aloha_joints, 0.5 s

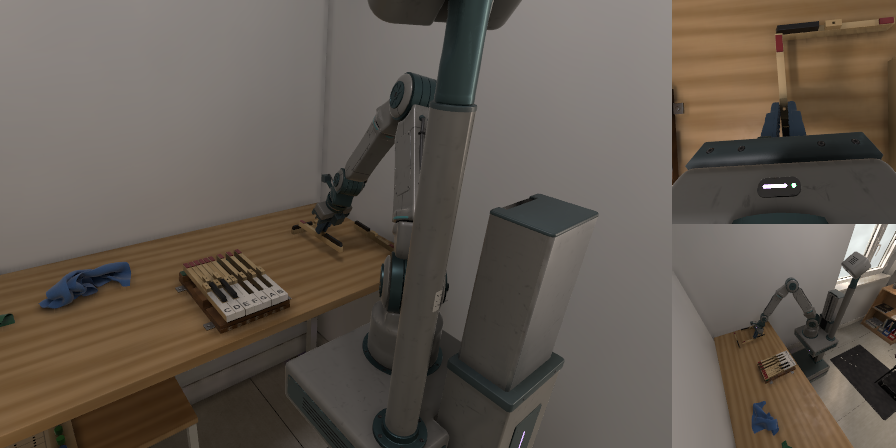R joints 44 30 25 117 1 6 -26, 583 -178 84, 52 -1 -85, -1 -100 0, 11. Torso joints 450. Base. Camera -376 561 649, 70 -58 -41, -62 -78 5
[0.772, 0.527, 0.443, 2.041, 0.019, 0.108, -0.447, 0.10, 0.450, 0.000, 0.000, 0.000]

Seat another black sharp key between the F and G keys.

[0.430, 0.322, 0.279, 2.166, 0.053, 0.125, -0.228, 0.00, 0.450, 0.000, 0.000, 0.000]
